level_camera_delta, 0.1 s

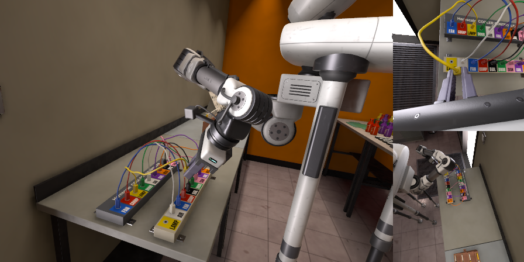R 3 237 472, -47 82 33, 12 -31 94, 13. Base. Camera 449, 2 27 96, 100 -8 0

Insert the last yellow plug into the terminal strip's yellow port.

R488557504486510510497 B500500500
